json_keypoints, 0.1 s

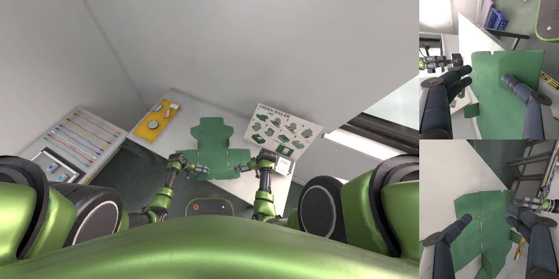R 341 -196 92, -11 70 -70, -12 69 71, 60, tips 0 -40 146, 12 38 146, -12 38 146. L 346 32 47, -15 -85 -50, 10 49 -86, 52, tips 0 31 145, 12 -38 146, -12 -38 146. Base. Head 0 62. Camera 94 0 992, 47 0 -88, 0 -100 0
{"right": {"points": [354.4, -280.3, 176.2, 345.7, -223.5, 63.4, 336.2, -168.2, 120.5], "thumb": [0.0, -39.5, 145.6], "index": [11.5, 37.6, 146.3], "middle": [-11.5, 37.6, 146.3]}, "left": {"points": [364.2, 134.6, 107.7, 349.5, 50.2, 16.2, 342.6, 14.7, 78.3], "thumb": [0.0, 31.1, 144.6], "index": [11.5, -37.8, 146.3], "middle": [-11.5, -37.8, 146.3]}, "base": [0.0, 0.0, 0.000], "head": [-0.004, 1.083]}

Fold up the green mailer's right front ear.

{"right": {"points": [356.2, -281.9, 170.3, 347.2, -225.7, 57.4, 337.5, -170.2, 114.0], "thumb": [0.0, -39.7, 145.6], "index": [11.5, 37.7, 146.2], "middle": [-11.5, 37.7, 146.2]}, "left": {"points": [362.8, 134.0, 102.8, 348.4, 55.1, 1.7, 339.7, 8.5, 83.9], "thumb": [0.0, 54.7, 145.6], "index": [11.5, -37.5, 146.4], "middle": [-11.5, -37.5, 146.4]}, "base": [0.1, 0.2, 0.000]}
